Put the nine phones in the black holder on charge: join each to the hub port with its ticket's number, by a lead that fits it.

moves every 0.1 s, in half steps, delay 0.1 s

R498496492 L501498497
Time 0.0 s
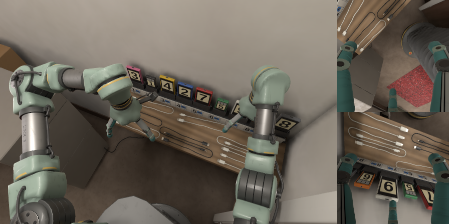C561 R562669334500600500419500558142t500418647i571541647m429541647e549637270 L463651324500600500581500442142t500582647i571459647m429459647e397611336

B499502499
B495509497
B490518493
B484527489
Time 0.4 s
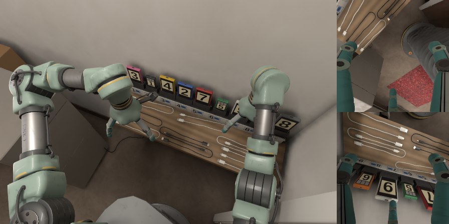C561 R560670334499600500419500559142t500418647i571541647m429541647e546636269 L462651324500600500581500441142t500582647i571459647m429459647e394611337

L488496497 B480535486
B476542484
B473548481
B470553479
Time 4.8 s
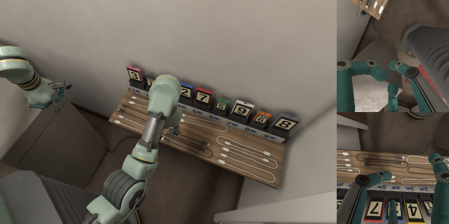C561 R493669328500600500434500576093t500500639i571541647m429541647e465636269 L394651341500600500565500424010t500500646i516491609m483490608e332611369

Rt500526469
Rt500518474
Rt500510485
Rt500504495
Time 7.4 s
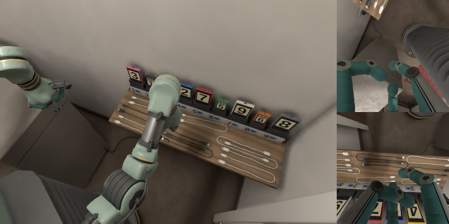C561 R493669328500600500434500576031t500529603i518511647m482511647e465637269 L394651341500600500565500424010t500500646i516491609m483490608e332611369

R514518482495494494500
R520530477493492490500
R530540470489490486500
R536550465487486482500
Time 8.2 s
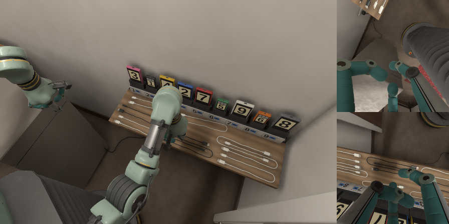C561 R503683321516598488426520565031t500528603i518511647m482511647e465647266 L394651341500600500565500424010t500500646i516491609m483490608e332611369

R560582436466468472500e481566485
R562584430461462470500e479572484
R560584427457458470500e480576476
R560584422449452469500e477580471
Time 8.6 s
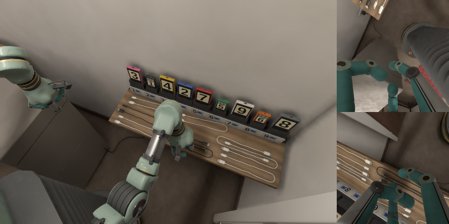C561 R514697311534590474421543544031t500529603i518511647m482511647e462659262 L394651341500600500565500424010t500500646i516491609m483490608e332611369

R557582421445448469500e473584467
R553580421439444470500e468588462
R544576425434440470500e465592455
R536574432429436472500e459592451
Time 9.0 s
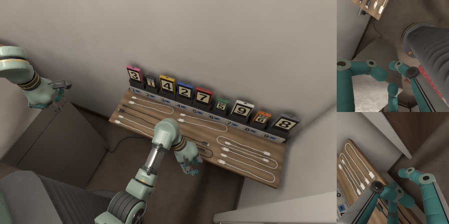C561 R524710298558572462423564504031t500528603i518511647m482511647e458673256 L394651341500600500565500424010t500500646i516491609m483490608e332611369

R528570438421432474500e453590445
R519564447414428473500e451588439
R512548461403424469500e450586433
R508524476391422464500e454578427
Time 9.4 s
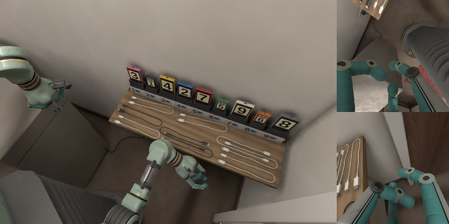C561 R530721289582544463442563448031t500529603i518511647m482511647e450688245 L394651341500600500565500424010t500500646i516491609m483490608e332611369

R505490496380420454500e463570423
R497458517370424443500e473558422
R483436539366430434500e483546424
R465424561362436422500e497536424
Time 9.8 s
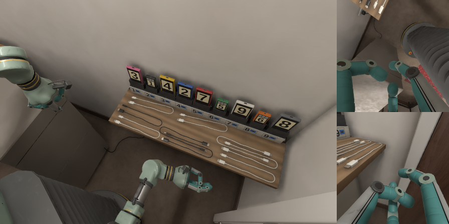C561 R531718289599502488487519403031t500528603i518511647m482511647e445699232 L394651341500600500565500424010t500500646i516491609m483490608e332611369

R448420581367438413500e511526421
R435426591382436412500e530516419
R436434593406432421500e550502420
R442442583432428437500e567488423
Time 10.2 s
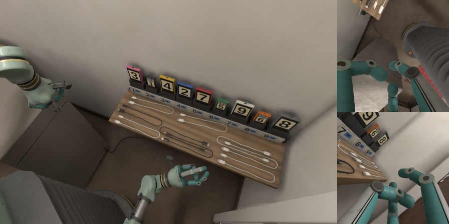C561 R523705304587465535513448416031t500529603i518511647m482511647e447703219 L394651341500600500565500424010t500500646i516491609m483490608e332611369

R452450572448426456500e582474425
R457462558454428473500e588464429
R461480543453434485500e588456433
R465504533446444490500e580452441
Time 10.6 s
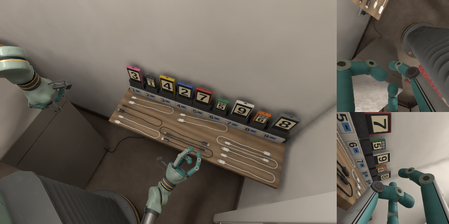C561 R514698317555464576525421445031t500529603i518511647m482511647e459699207 L394651341500600500565500424010t500500646i516491609m483490608e332611369

R474526524440454491500e572452456
R483546519435466489500e560456473
R491562518431472487500
R494570516430476483500
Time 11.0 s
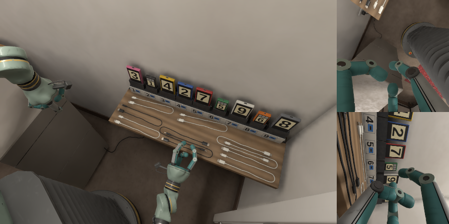C561 R509704322532491594529406481031t500528603i518511647m482511647e469693201 L394651341500600500565500424010t500500646i516491609m483490608e332611369

R494572514431476480500e536468518
R491572509434472479500e531470523
R485568501436468478500e528470526
R477560493439462479500e526470527
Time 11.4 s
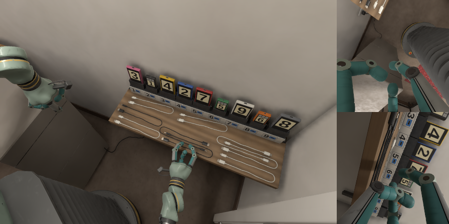C561 R508717325520524595519404521031t500529603i518511647m482511647e474688204 L394651341500600500565500424010t500500646i516491609m483490608e332611369

R471552485441458479500e526470527
R467546478447454481500e525470528
R466536470449450482500e524470526
R458540463453446485500i502496500e519474526
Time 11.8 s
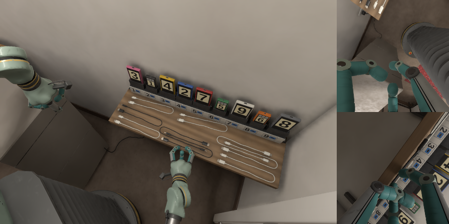C561 R504725323504551586499414551036t500528603i516516647m478516648e478683207 L394651341500600500565500424010t500500646i516491609m483490608e332611369

R454542456454444487500i505486499e516476528
R451536455459442489500i501495500m516480494e514478529
R452530450460438490500i499500500m522475493e512476530
R452528446463438491500i498503500e512478530
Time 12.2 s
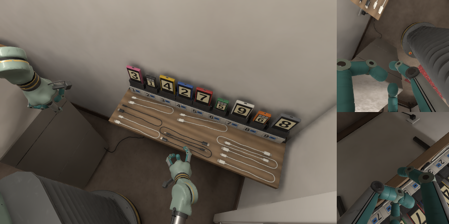C561 R499728316487568572474427564051t500529603i520507647m460532651e481679209 L394651341500600500565500424010t500500646i516491609m483490608e332611369

R453524440463436493500i499503500e510478531
R457522439466438494500m530470493e510480531
R458518436469438495500i500501500e509482531
R462512434471438496500e509480531
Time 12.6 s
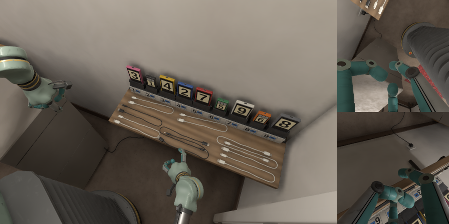C561 R493730308471580553449440562043t500528603i518510647m465518650e483676211 L394651341500600500565500424010t500500646i516491609m483490608e332611369

R480478450482442495500e513472531
R485476450485444496500e511472528
R490478452488448497500e509476524
R493476454490452498500e509478522
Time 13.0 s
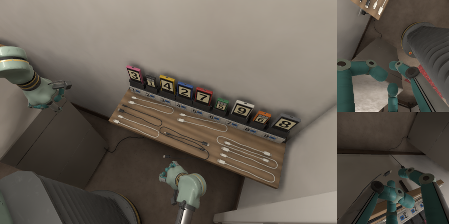C561 R489729299460585533430448548026t500529603i518510647m486503644e485672214 L394651341500600500565500424010t500500646i516491609m483490608e332611369

R496476455493454499500e507480519
R498476459495458498500e508482516
R500478462497460499500e506484517
R501480466497464499500e505486515
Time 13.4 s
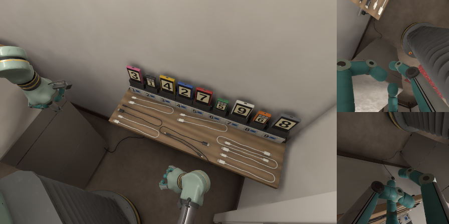C561 R488726291454587519419450531026t500529603i518510647m487503644e487669216 L394651341500600500565500424010t500500646i516491609m483490608e332611369

R501480470497468499500e505486515
R503482474497472499500e503488516
R502484477497474499500
R501486479500478500500
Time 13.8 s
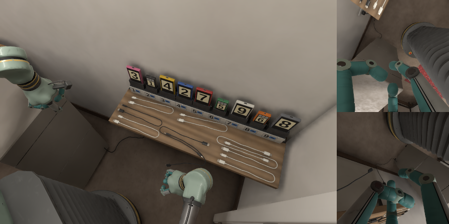C561 R489723287452587509414451517026t500528603i518510647m487503644e488667217 L394651341500600500565500424010t500500646i516491609m483490608e332611369

R503488483500482500500
R502490486500488500500
R502492490499492498500
hold
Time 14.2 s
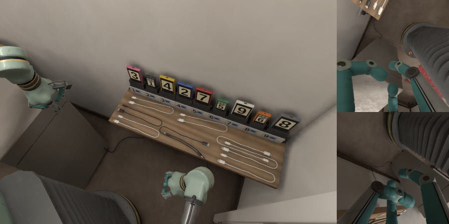C561 R489721284451587504413451508026t500529603i518510647m487503644e488666217 L394651341500600500565500424010t500500646i516491609m483490608e332611369

R498496496500498500500
hold
hold
hold
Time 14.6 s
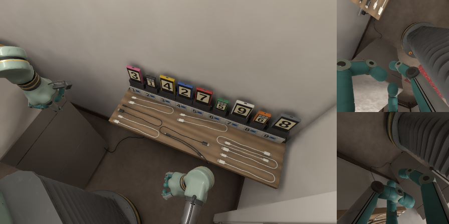C561 R489721284451587503413451507026t500528603i518510647m487503644e488666217 L394651341500600500565500424010t500500646i516491609m483490608e332611369

hold
hold
R498496496
hold
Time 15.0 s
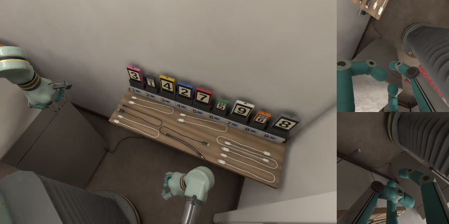C561 R489721284451587503413451507026t500529603i518510647m487503644e488666217 L394651341500600500565500424010t500500646i516491609m483490608e332611369

hold
R498496496
hold
hold
